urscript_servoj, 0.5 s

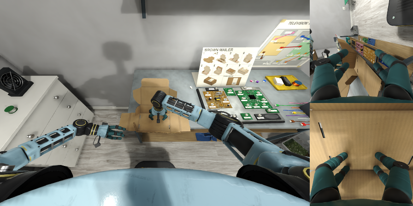R joints 44 13 -72 79 44 -85 -29, 444 -22 18, 4 0 -100, 2 100 0, 61, tips 19 -38 131, 19 38 131, -19 38 131, -19 -38 131. L joints 5 65 -49 91 136 -55 -118, 318 206 34, -2 -88 -47, 1 47 -88, 59, tips 18 38 131, 19 -37 131, -19 -38 131, -19 38 131. Torso joints 761. Base. Head 0 56. Camera 121 2 669, 56 0 -83, 0 -100 0
servoj([0.7721, 0.2338, -1.2542, 1.3805, 0.7607, -1.4768, -0.4987]) # right
rq_move(117) # right
set_thumb([0.019, -0.038, 0.131]) # right
set_index([0.019, 0.038, 0.131]) # right
set_middle([-0.019, 0.038, 0.131]) # right
set_ring([-0.019, -0.038, 0.131]) # right
servoj([0.0895, 1.1315, -0.8470, 1.5858, 2.3718, -0.9651, -2.0644]) # left
rq_move(120) # left
set_thumb([0.018, 0.038, 0.131]) # left
set_index([0.019, -0.037, 0.131]) # left
set_middle([-0.019, -0.038, 0.131]) # left
set_ring([-0.019, 0.038, 0.131]) # left
set_torso([0.761])
set_base([0.000, 0.000, 0.0000])
set_head([-0.0023, 0.9799])

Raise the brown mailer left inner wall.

servoj([0.7617, 0.2385, -1.2589, 1.3774, 0.7505, -1.4534, -0.4977]) # right
rq_move(151) # right
set_thumb([0.019, -0.033, 0.131]) # right
set_index([0.019, 0.035, 0.131]) # right
servoj([0.1568, 1.1117, -0.8359, 1.5624, 2.3368, -1.0085, -1.9918]) # left
set_index([0.019, -0.038, 0.131]) # left
set_ring([-0.019, 0.039, 0.131]) # left
set_head([-0.0051, 0.9789])
